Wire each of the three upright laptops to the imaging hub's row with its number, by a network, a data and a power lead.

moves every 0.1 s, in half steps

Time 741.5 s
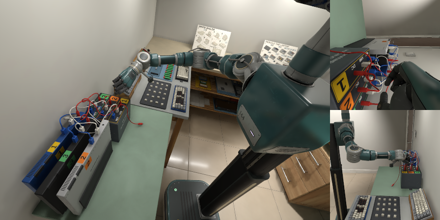C542 R455620405425562478513482403006t517532606i518562608m507543575r490541565l479539560e565583454

R508500499t500496500i499503500
R537504511505496494500t500495500i499505500
R568510521511492487500
R578520518514486481500i500502500
R571536506516482477500t500499500
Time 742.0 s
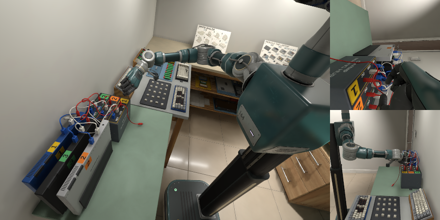C542 R466623408431569479517487402013t517528606i517567608m507543575r490541565l479539560e571577457

R560548499518480476500
R556554493518480476500e496494500
R556560493520480478500
R555564491520480478500
R555572489518478478500
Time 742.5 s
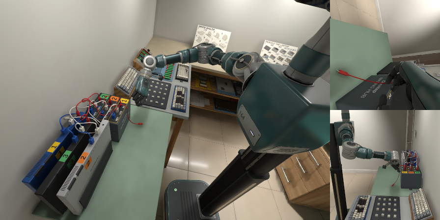C542 R482639408451585481533499406013t517527606i517567608m507543575r490541565l479539560e570576457

R551574490518478478500
R545576490520478478500
R537576489520480478500
R525576488518482478500
R513574487516484481500
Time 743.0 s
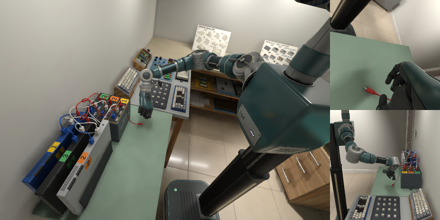C542 R493660406471595489551505414013t517527606i517567608m507543575r490541565l479539560e564586452

R495564484513488485500
R485550483509494489500e453532464
R487526489
hold
hold
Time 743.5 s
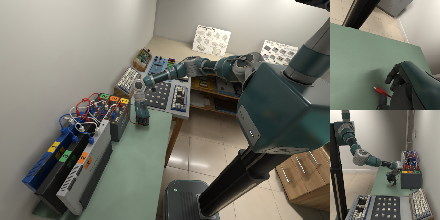C542 R491671403480598494556507417013t517527606i517567608m507543575r490541565l479539560e556592446

R502498498
R500500496
R495506492500500502500
R491514491500502502500
R491516491500504502500
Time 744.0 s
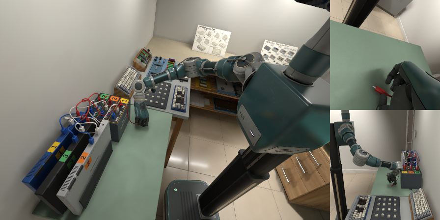C542 R490672403479598494555507417013t517527606i517567608m507543575r490541565l479539560e555593445

R493514493
R496512494500502504500
R498510496
R500508498
hold
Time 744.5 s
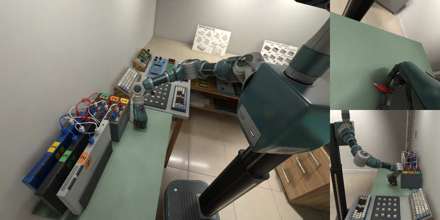C542 R488676402477597495554508416013t517527606i517567608m507543575r490541565l479539560e554595443

R502502500
hold
hold
hold
Rt500505500i500495500
R504500498
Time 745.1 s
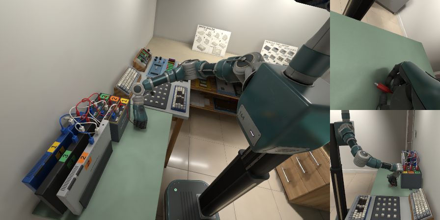C542 R488676402477597495554508416010t517529606i517565608m507543575r490541565l479539560e554596443

Ri500495500
Ri501495500
Ri500495500
Rt501502500i501495500
Rt501503500i501495500
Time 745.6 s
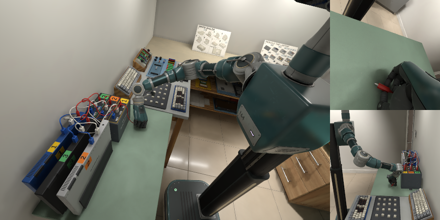C542 R488676402477597495554508416003t518533606i518558608m507543575r490541565l479539560e554596443

Rt500504500i501495500
Rt500501499i500498498m500500499
Rt500504497i501495496m500500497r500500498l501501498
R502496500t501508495i502492494r500500497l501500497
R502492500t501509495m500500497l501500497
